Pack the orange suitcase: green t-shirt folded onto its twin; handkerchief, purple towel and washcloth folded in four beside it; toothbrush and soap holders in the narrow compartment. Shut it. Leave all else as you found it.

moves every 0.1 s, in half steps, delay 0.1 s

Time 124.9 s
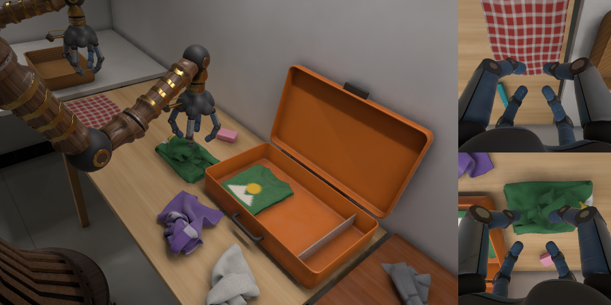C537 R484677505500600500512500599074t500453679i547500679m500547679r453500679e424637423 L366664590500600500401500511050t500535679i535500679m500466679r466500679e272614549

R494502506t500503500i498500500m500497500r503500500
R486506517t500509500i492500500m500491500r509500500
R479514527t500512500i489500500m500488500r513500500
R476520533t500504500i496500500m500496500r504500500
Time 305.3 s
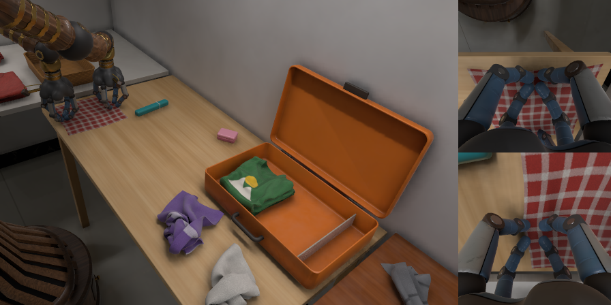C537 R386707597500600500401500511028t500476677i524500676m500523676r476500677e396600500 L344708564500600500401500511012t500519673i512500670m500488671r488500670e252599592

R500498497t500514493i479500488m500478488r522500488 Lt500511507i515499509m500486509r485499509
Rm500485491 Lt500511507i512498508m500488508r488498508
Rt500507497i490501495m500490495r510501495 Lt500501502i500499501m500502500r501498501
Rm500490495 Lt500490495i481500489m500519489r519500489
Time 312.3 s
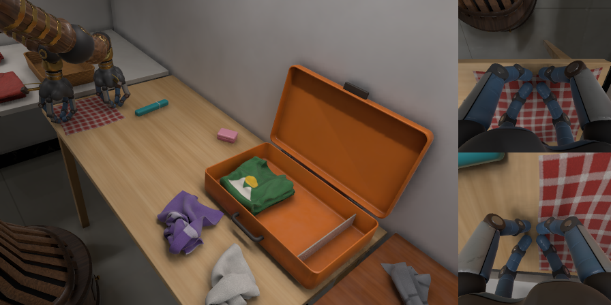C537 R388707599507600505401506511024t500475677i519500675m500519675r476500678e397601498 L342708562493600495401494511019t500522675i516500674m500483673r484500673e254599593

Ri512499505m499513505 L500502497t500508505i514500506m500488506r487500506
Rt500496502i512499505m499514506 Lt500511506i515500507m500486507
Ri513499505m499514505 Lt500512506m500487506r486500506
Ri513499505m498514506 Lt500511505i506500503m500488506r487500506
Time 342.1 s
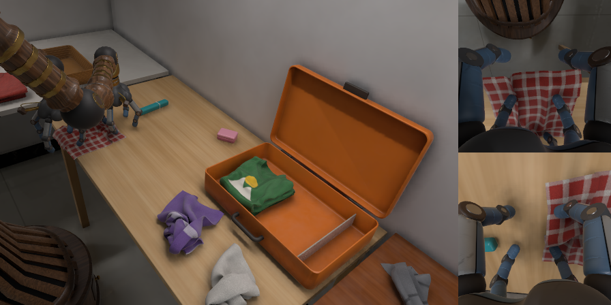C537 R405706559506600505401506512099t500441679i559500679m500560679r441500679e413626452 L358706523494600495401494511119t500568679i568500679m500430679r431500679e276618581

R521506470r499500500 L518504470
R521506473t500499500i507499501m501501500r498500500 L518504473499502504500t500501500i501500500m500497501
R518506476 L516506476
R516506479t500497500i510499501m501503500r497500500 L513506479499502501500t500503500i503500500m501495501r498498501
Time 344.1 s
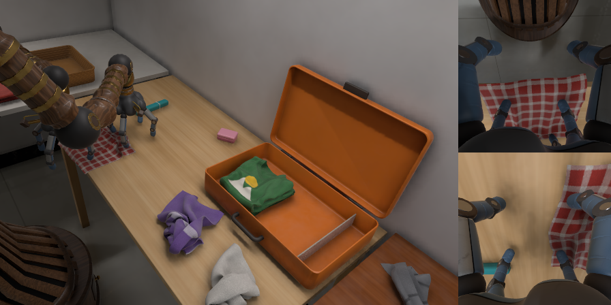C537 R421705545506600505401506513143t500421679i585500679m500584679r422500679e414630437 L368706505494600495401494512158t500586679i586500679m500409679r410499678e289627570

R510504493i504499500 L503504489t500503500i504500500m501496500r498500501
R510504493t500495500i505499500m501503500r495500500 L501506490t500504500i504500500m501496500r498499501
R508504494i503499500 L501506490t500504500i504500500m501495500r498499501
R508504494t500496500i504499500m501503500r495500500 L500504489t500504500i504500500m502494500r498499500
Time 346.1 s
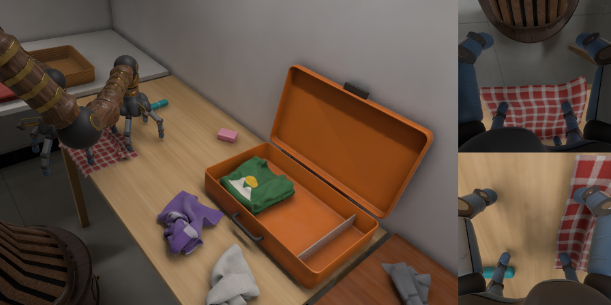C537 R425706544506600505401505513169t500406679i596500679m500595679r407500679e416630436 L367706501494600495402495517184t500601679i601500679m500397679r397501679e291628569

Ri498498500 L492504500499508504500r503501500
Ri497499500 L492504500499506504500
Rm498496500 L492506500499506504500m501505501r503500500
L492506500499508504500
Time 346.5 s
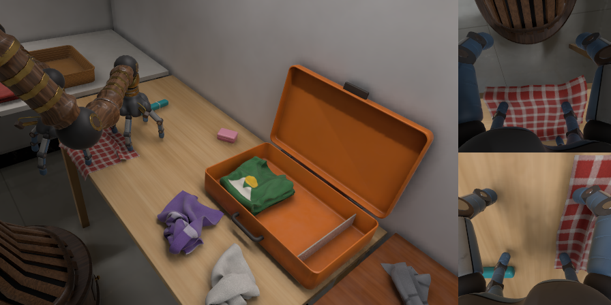C537 R425706544506600505401505513169t500406679i595499678m500595679r407500679e416630436 L366706501493600495403494522183t500601679i601500679m500398678r398501678e291627570

L492504500499506504500
Ri497499501 Lr503499502
hold
Rm500498501 Lm501505502r503499502
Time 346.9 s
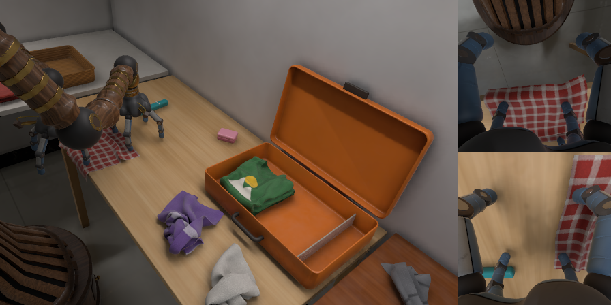C537 R425706544506600505401505513168t500406679i595499678m499593678r407500679e416630436 L365706502493600496403494525182t500601679i601500679m500399678r398501678e291626572

Ri497500502
R500500500m501498501 L497502497t500499500i499500500m500505501r504499501
R500492500 L496496499t500496501i493500502m500509502r508499502
R499482499t500501500i497500500r501500500 L499486499t500492501i487500502m500514502r514500502
R497470497m501500500 L500476500499502501500t500488502i482500503m500518503r518500503
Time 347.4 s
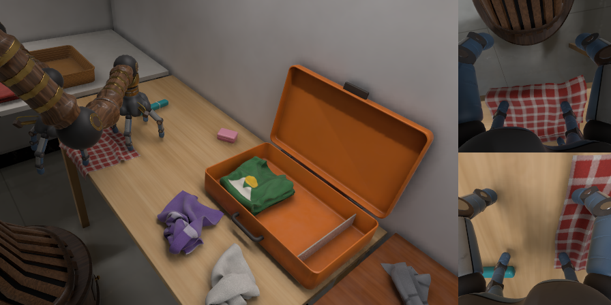C537 R426705544507600505401506513167t500406679i593499680m500592679r407500679e416630436 L365705502493600496403494525177t500599679i599500679m500403679r401500680e291626572

R499466496501502499500t500504500i498501499m500496500r504500500 L499470499t500485502i478500502m500521502r522500502
R499468496500506500500t500509500i494501500m500491500r510500500 L499470499500502500500t500504499i505500498m500495498r495500498
R500470494499510501500t500511500i489500500m500489500r512500500 L499472501501506499500t500503498i506500497m500494497r494500497
R501474487499512501500t500509500i488500500m500489500r512500500 L499474507501512499500t500498498i503500497m500498497r497500497
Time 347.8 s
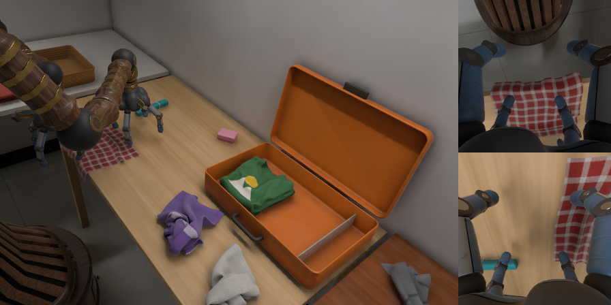C537 R425698543507600506401507515158t500411679i589500679m500588679r411500679e416630435 L365699502492600495404494526146t500587681i580500682m500422682r420500682e292625573

R504476479500516503500t500506500i489500500m500489500r512500500 L499474513501516499500t500487499i493500499m500507499r507500499
R504476470499516504500t500505500i488500500m500489500r512500500 L499476518500516497500t500484499i490500499m500510499r510500499
R506478463497516503500t500505500i488500500m500489500r512500500 L497478525501516496500t500487500i489500500m500511500r511500500
R507482456497516503500t500507500i488500500m500488500r512500500 L496480533501516496500t500494500i489500500m500512500r511500500
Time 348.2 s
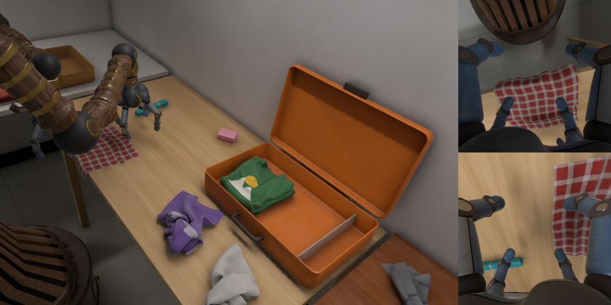C537 R426693539506600505404504526134t500421679i575500679m500574679r426500679e415631432 L365693505494600496407495537139t500579679i581500679m500421679r420500679e293622578

R507484448497518503500t500508500i488500500m500488500r512500500 L494482540501516499500t500497500i488500500m500512500r512500500
R508486441497518503500t500510500i488500500m500488500r512500500 L494484545501514499500t500497500i488500500m500512500r512500500e486470534
R511488435497516503500t500512500i488500500m500488500r512500500 L494486548501514496500t500492500i488500500m500512500r512500500e482468535
R511490432497514503500t500512500i488500500m500487500r512500500 L496488550501514496500t500489500i488500500m500512500r512500500e482464538
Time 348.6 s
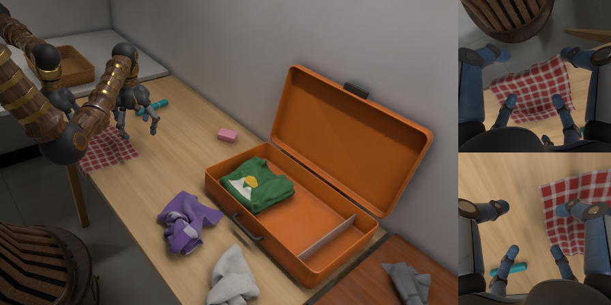C537 R428689528504600503408503539110t500430679i561500679m500560679r441500679e408635424 L364689514496600498412497548117t500572679i567500679m500435679r434500679e291615586

R511494435497514503500t500512500i488500500m500487500r512500500 L496492550501514499500t500488500i488500500m500512500r512500500e483464534
R510498439497512503500t500512500i487500500m500487500r512500500 L494496545501512499500t500488500i487500500m500512500r512500500e484468530
R508500446496510501500t500512500i494500500m500494500r505500500 L494498540501508499500t500488500i487500500m500512500r513500500
R506500458497508500500t500512500i494500500m500495500r505500500e484504482 L497498528499506499500t500487500i488500500m500511500r512500500
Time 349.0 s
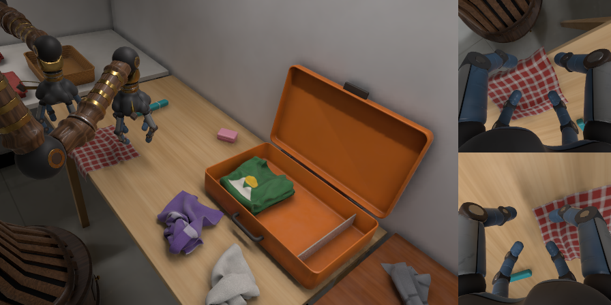C537 R430687514502600503412501548079t500446679i546500679m500545679r455500679e397640416 L363688525498600499418499557089t500558679i552500679m500450679r448500679e287607593

R504500470497504500500t500501500i496500499m500496499r503500499e494500486 L499498521500504500500t500487500i494500500m500506500r506500500
R501500484t500506497i485500495m500485495r515500495 L499500510501502499500t500495499i496500499m500503499r504500499
R497500494499500501500t500504500i499500500m500499500r501500500 Lt500490496i483500494m500516494r517500494
Rt500504500i502500501 Lt500497500i498500500m500501500r502500500
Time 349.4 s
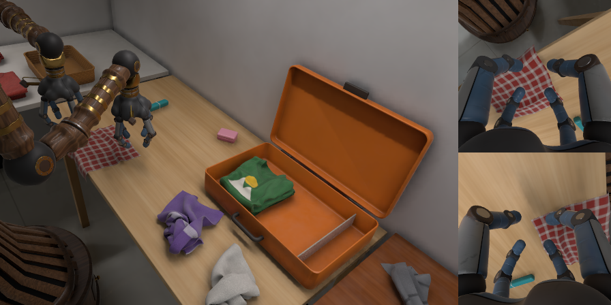C537 R432687508502600501414501552063t500455678i538500678m500537678r462500678e394641412 L363688530499600499420500559064t500543679i542500679m500459679r458500679e284604596

Rt500502501 Lt500493498i492500497m500508497r508500497
Rt500503499i495500498m500496498r505500498 Lt500504502i507500503m500493503r493500503
Rt500500501i501500500m500501500r499500500 Lt500501501
R499502499t500500501 Lt500502502i506500502
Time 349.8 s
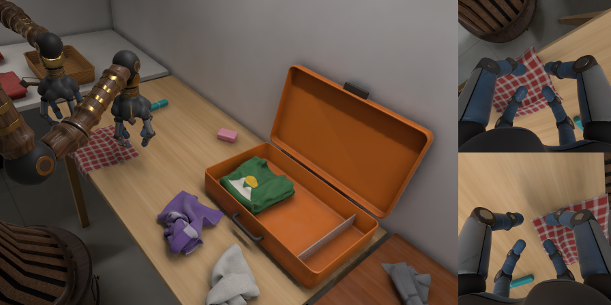C537 R431687508501600501414501552059t500460678i538500678m500538679r462500678e394640413 L363688530499600499420500559052t500538677i534500677m500466677r466500677e284604596

Rt500500501
Ri502500501
hold
hold
B498500500
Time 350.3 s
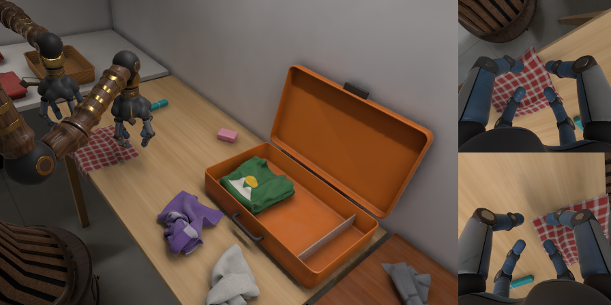C537 R431688508501600501414501552059t500460679i540500679m500539679r460500678e394640413 L363688530499600499420500559059t500540679i540500679m500461679r460500679e284604596

B491500500
B480500501
B467500501
B456501501
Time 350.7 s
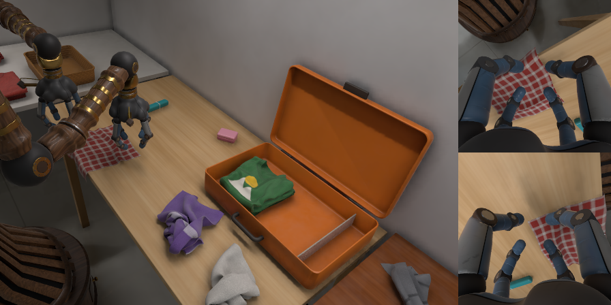C537 R429688506501600501414500552059t500460679i540500679m500539679r460500678e390641410 L360688528499600499419500559059t500540679i540500679m500461679r460500679e281604594

B448501501
R499498496 B443501502
B439501502
B437501502
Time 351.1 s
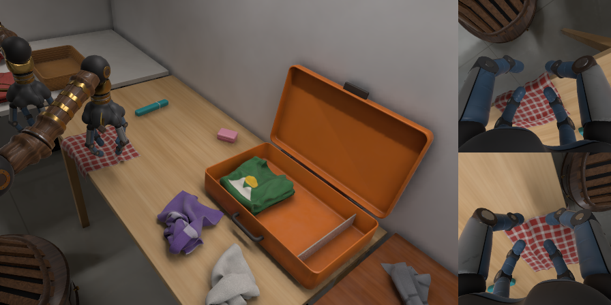C537 R410687493501600501414501551059t500460679i540500679m500539679r460500678e372641397 L341687514499600499419500559059t500540679i540500679m500461679r460500679e262604580

B438500502
B442500502
B448501501
B455501501
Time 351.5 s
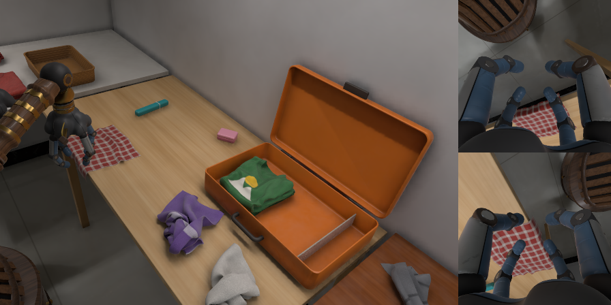C537 R388688476502600501414501551059t500460679i540500679m500539679r460500678e352640380 L319687497499600499419500559059t500540679i540500679m500461679r460500679e240604563

B465501501
B476500501
L503500500 B488500500
hold
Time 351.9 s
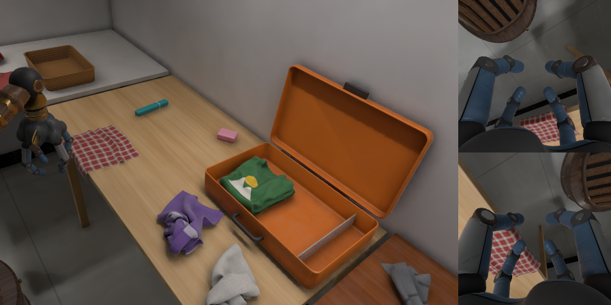C537 R375687467502600501414501550059t500460679i540500679m500539679r460500678e339640371 L306687487500600499419500558059t500540679i540500679m500461679r460500679e227604553

hold
hold
hold
hold
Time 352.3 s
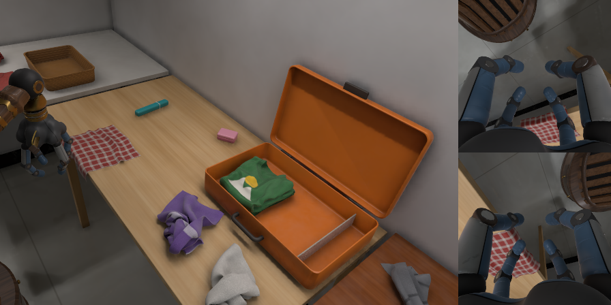C537 R375688467501600501414501550059t500460679i540500679m500539679r460500678e338640370 L307688488499600499419500558059t500540679i540500679m500461679r460500679e227604552

hold
hold
hold
hold
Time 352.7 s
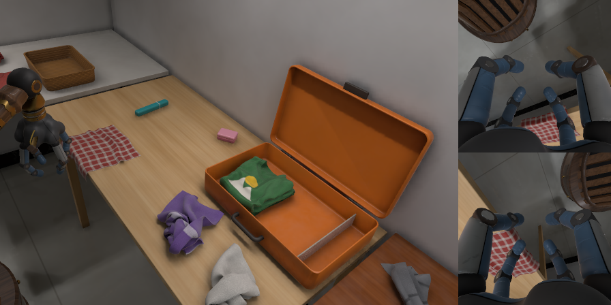C537 R375688466501600501414501551059t500460679i540500679m500539679r460500678e338640370 L306687487499600499419500558059t500540679i540500679m500461679r460500679e226604552

Rt500499500m500501500 L500500500
R497502497503504497500t500494500i506500500m500507500r494500501 L506500506503504497500t500506500i506500500m500494500r494500500
R497504497507508496500t500491500i509500500m500509500r491500501 L513502516507506496500t500509500i509500500m500491500r491500500
R497506497508510494500 L520506525508510494500
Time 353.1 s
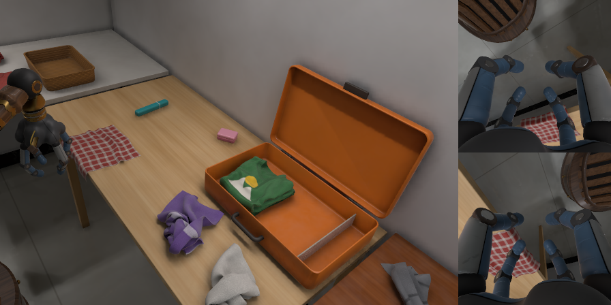C537 R375688466502600502414501551063t500459679i541500679m500541679r459500679e337641370 L307688488500600500420500559062t500541679i541500679m500460679r459500679e227603553

R497508497511512492500 L528508534511514492500
R497512497514516491500 L535510541513516490500
R499514499517520491500 L538512547516518487500
R497516500520522489500 L540514548517520486500
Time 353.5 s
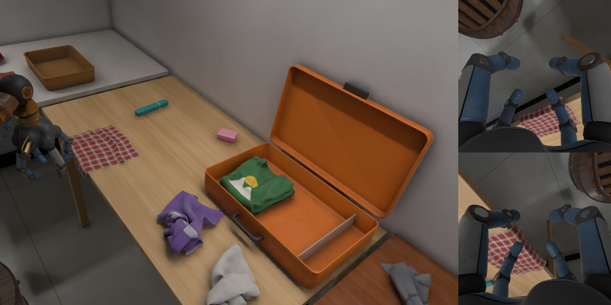C537 R374690467509599510420501560077t500451679i549500679m500548679r452500679e334641363 L313690496506600508426499567077t500549679i549500679m500452679r452500679e231600556

R496516499521522487500e524486442 L541514549520522486500
R496516499520522489500e532480445 L540514548520522486500
R499518499520522489500e537478452 L537516545520522486500
R497518500520522489500e534480458 L535516541518522484500
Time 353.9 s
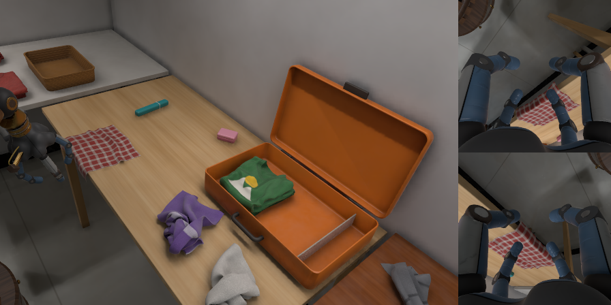C537 R374694467521595522432498573077t500451679i549500679m500548679r451500679e340638350 L323693508518596519438496578077t500549679i549500679m500452679r452500679e235595559

R497518500521524487500e528482463 L533518535518522484500
R499518501523524489500e524484470 L528518531520524486500
R499520501523522489500e520486480 L523518525520522486500
R500520500521522487500e517488486 L521518521523518486500
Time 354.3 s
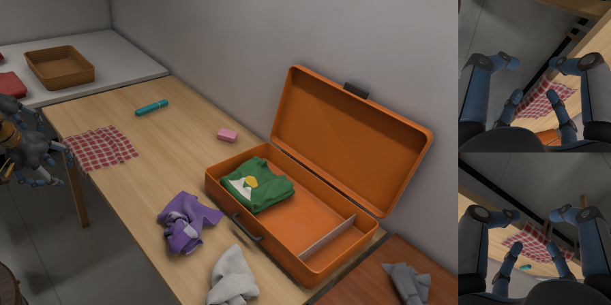C537 R375698468534589531446492584077t500451679i549500679m500548679r451500679e346634342 L331697517532590529452490587077t500549679i549500679m500452679r452500679e238592561

R501520501523520489500e516490490 L520520517527516487500
R503520503525518491500e517490489 L518522513527514490500
R506520503528514491500e516490487 L518522513527514490500
R508522503528514491500e514490489 L518522513528514489500
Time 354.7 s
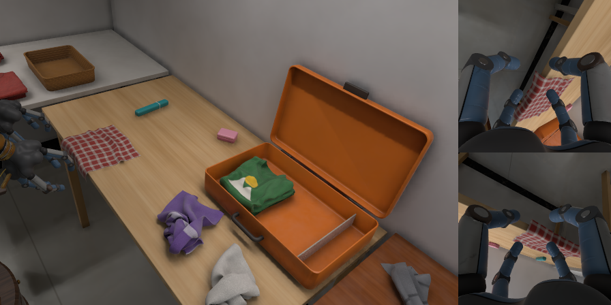C537 R376703470547579539459480589077t500451679i549500679m500548679r451500679e350631339 L337702522544580539462477590077t500549679i549500679m500452679r452500679e242595559

R510522504530514493500e510494496 L517522508528514489500
R513522504530514493500e506498500 L516524510528512489500
R516522507530514493500e503500506 L514524508528512489500
R517522508530512493500e497504511 L514524506528514489500
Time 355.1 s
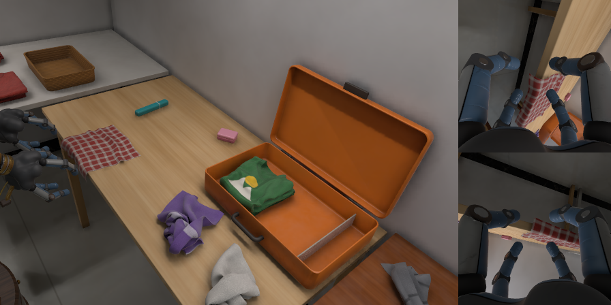C537 R379707471557566550467463587077t500451679i549500679m500548679r451500679e352630338 L341707525555567550469461587077t500549679i549500679m500452679r452500679e247600554

R520522508528512491500e483512514 L513526504527514490500e513536467
R520522508528514491500e477516520 L511524503525512491500e487548462
R517520508527512493500e477516523 L507522501524510490500e467554456
R516518507523510494500 L504520499523510491500e465550456
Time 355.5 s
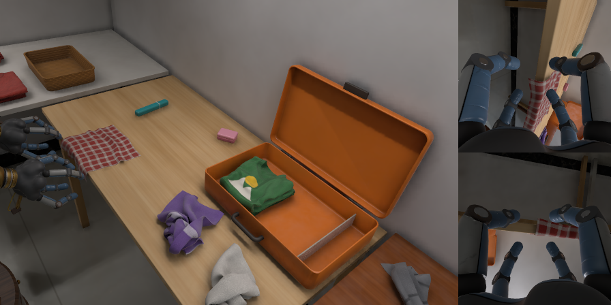C537 R384712474566550556473446580077t500451679i549500679m500548679r451500679e349632341 L345712527565551556474445580077t500549679i549500679m500452679r452500679e249608548

R514514506518510496500 L503516497518508493500e470540462
R513510504513508496500 L503512497514506494500e479530470
R508508503510504496500 L501510499510504496500e484520476
R504504501506502497500 Le490510487
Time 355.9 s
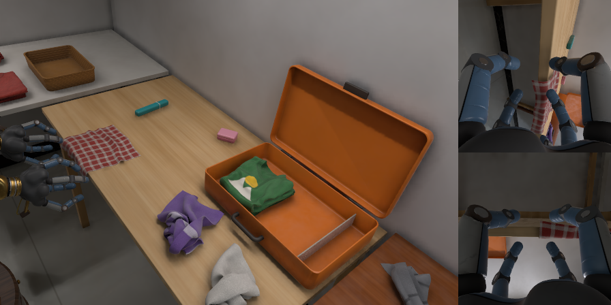C537 R387715475571539558476436573077t500451679i549500679m500548679r451500679e344635345 L347715527571539558476436573077t500549679i549500679m500452679r452500679e242617539

L499500499501502499500
hold
L499498499500500500500
hold
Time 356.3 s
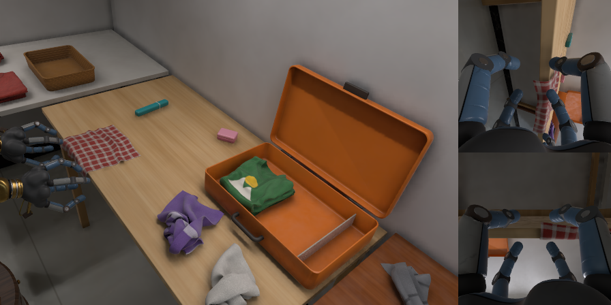C537 R388716476572537558476434572077t500451679i549500679m500548679r451500679e343636346 L347716527572537558477434572077t500549679i549500679m500452679r452500679e241618538

hold
hold
R497498500
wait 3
R524496516t500495500i505500500m500505500r495500500 L521492518t500502500i502500500m500497500r498500500
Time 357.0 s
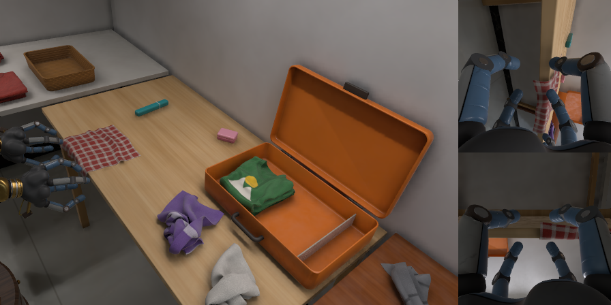C537 R388716476572537558476435572077t500451679i549500679m500548679r451500679e343636346 L347716527572537558476434572077t500549679i549500679m500452679r452500679e241618538

R547492532 L540486537
R547494532 L538490535
R537498525m500502500 L525496523
R523498517 L516496513
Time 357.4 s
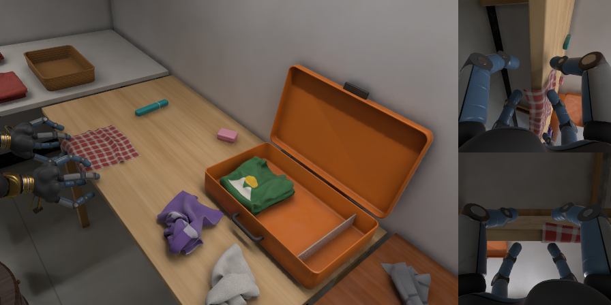C537 R395715481572537558476435572086t500447679i553500679m500553679r447500679e343637350 L353715533572537558476434572082t500550679i550500679m500449679r450500679e244617539

R513496510 L508496506
R506498503e492504506 L503498503
R501498499t500501500i499500500m500499500r502500499 Lt500499500i499500500m500501500r501500500
R499496499r501500499 L499496499
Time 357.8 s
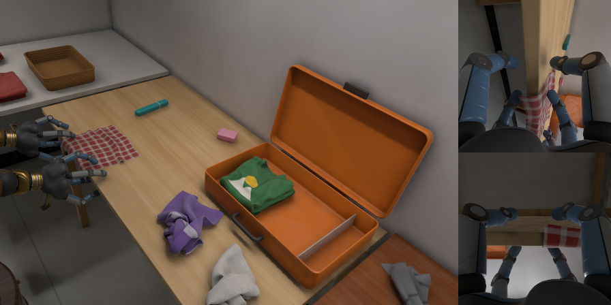C537 R399715484572537558476435572087t500446679i554500679m500553679r446500679e342638353 L356714535572537558477434572082t500550679i551500679m500449679r450500679e245616540

R496494499t500503500i497500500m500497500r503500500 L499492496t500497500i497500500m500503500r503500500
R492490497t500503499i496500499m500496499r504500499 L497490494t500496499i496500499m500505499r505500499
R490488496t500508498i488500497m500489497r512500497 L496490493t500498500i498500500m500502500r503500500
R489490494t500504500i496500500m500496500r503500500 L494492492t500497499i497500499m500504499r504500499
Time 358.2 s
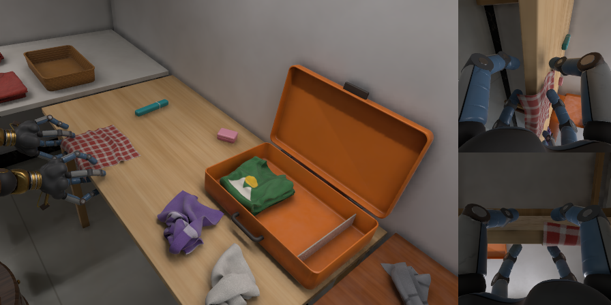C537 R398714484572537558476435572082t500449679i551500679m500551679r449500679e342637352 L356713534572537558477434572077t500548679i548500679m500452679r452500679e245616540

R486492492t500505499i494500499m500494499r506500499 L493494490t500493498i490500497m500510497r510500497
R483492492t500499501i501500502m500502502r498500502 L490494487t500497500i497500500m500503500r502500500
R483492492t500503501i497500501m500497501r502500501 L490492487t500496499i494500499m500506498r507500498
R484494493t500504500i495500499m500495499r505500499 L493494490t500501502i503500502m500498502r498500502
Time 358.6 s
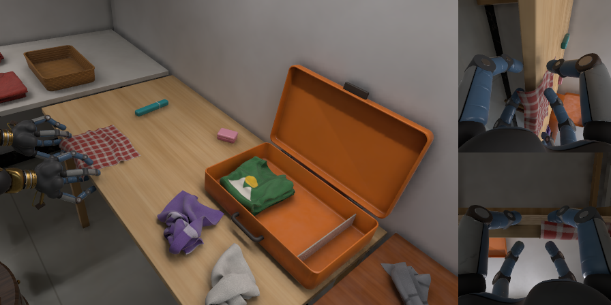C537 R395712483572537558476435572071t500454678i545500678m500545678r456500678e343637350 L354712532572538558477434572064t500542677i541500677m500459677r460500677e244616540

R489494494t500501500i498500500m500499500r501500500 L494496492t500499500i499500500m500501500r501500500
R489492494t500503500i497500500m500497500r503500500 L494496492t500492498i489500497m500511497r511500497
R489494494t500505498i493500498m500494498r506500498 L496494493t500496500i497500501m500503501r503500501
R490494496t500501501i499500501m500499501r500500501 L497494492t500498501i499500501m500501501
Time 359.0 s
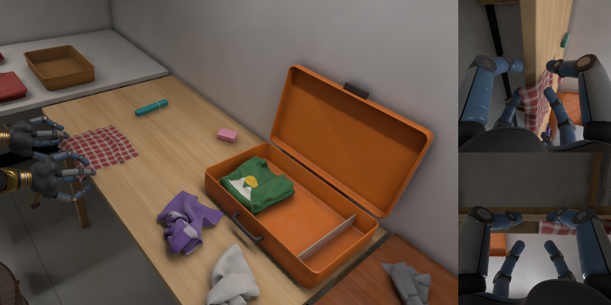C537 R392711482572537558476434572066t500457679i542500678m500543678r458500678e343636348 L353711530572538558477434572060t500540678i540500677m500461677r462500677e243616540

R492494497t500503501i497500501m500497501r503500501 L497494492t500499500i499500500m500501500r501500500
R492494497i498500501 L497494494t500490496i485500494m500515494r515500494
R490494499t500505500i495500500m500496500r504500500 L497496494t500497501i497500501m500503501r504500501
R492494500t500506500i495500500m500495500r505500500 L499496493
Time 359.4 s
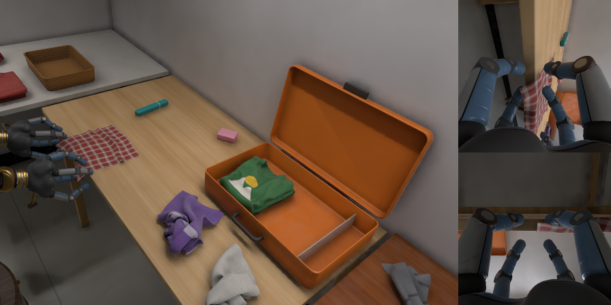C537 R391710481572537558476434572058t500461679i538500679m500539679r461500679e344636348 L353710529572537558477434572048t500534677i533500676m500467676r468500677e243616540

R493494499t500506500i495500500m500495500r505500500 L497496492t500501503i503500504m500497504r498500504
R493496499t500505500i495500500m500495500r505500500 L499496493t500496500i498500501m500502501
R493496499t500504500m500495500r505500500 L499496493t500494498i493500498m500507498r508500497
Rt500505498i493500498m500493498r506500498 Lt500489495i485500493m500515493r516500492
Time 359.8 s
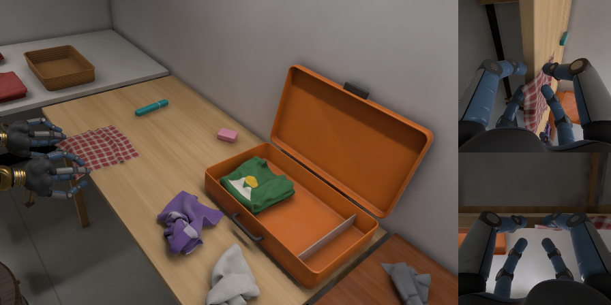C537 R389709481572537558476435572046t500468679i532500679m500533679r467500679e344636347 L353709528572537558476434572045t500532679i533500679m500468679r469500680e243616540

Rt500501500i499500500m500498500r502500500 Lt500499500i498500500m500502500r503500499
Lt500498500i497500499m500503499r504500499
Lt500505503i507500504m500493504r490500504
hold
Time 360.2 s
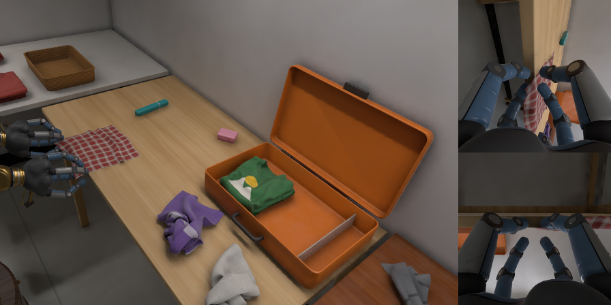C537 R389709481572537558476435572039t500471679i529500678m500529678r470500678e344636347 L352709527572537558476434572032t500527677i525500677m500475677r478500676e243616540

hold
Lr497500501
hold
R497500500t500503500i497500500m500497500r503500500 Lt500497500i498500500m500502500r503500500
R496500501t500504498i495500498m500495498r505500498 L500498494t500496498i495500498m500505498r504500498
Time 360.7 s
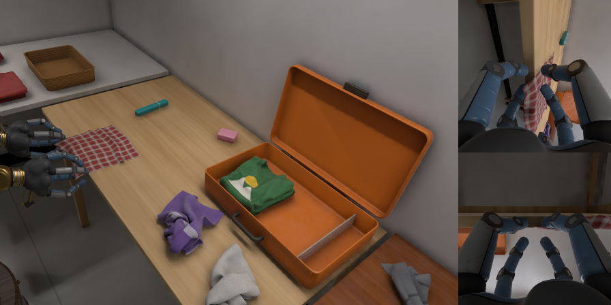C537 R389709481572537558476435572040t500470679i530500679m500530679r470500679e344636347 L352709527572537558476434572039t500530679i529500679m500471679r470500679e243616540

R494498500t500501500i499500500m500499500r501500500 L501498493t500499500i499500500m500501500r500500501
R494498500t500504500i496500500m500496500r504500500 L501500493t500497500i496500500m500504500r504500500
R493500501t500504499i494500498m500494498r506500498e504500507 L500500492t500497499i494500498m500506498r506500498
R493502501t500500501i500500501m500500501r500500501 L500500492t500500501i500500501m499500500r501500500
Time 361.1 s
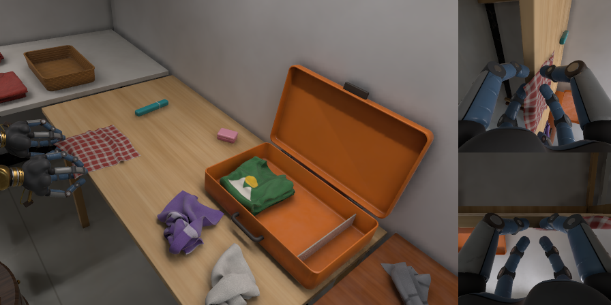C537 R388709482572537558476435572034t500473679i527500678m500527678r473500678e343636348 L353709526572537558476434572034t500527679i527500679m500473679r472500679e243616540

R494502503t500503501i497500501m500497501r503500501 L501502493t500496501i497500501m500503501r503500501
R494502503t500503501 L501502493t500497501i498500501
R494500500t500506500i495500500m500495500r505500500 L500502494t500495500i495500500m500504501r507500501
R494500500t500506500i494500500m500494500r506500500 L500500494t500494500i494500500m500506500
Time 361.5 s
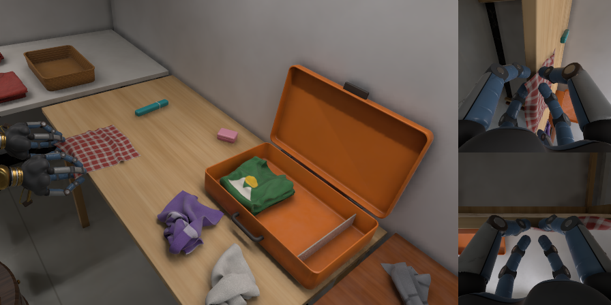C537 R386710482572537558476435572026t500477679i523500679m500523679r476500679e344636349 L353710525572537558476434572026t500523679i523500679m500477679r477500679e244617538

R496502501t500506500i494500500m500494500r506500500 L501500496i495500500m500506500r506500500
R496502501t500506500i494500500m500494500r506500500 L501502496t500494500i494500500m500506499r507500499
R496500501i494500499m500494499r506500499 Lt500495499i494500499m500506499
Rt500509495i486500493m500487493r514500493 Lt500493497i490500495m500510495r510500495
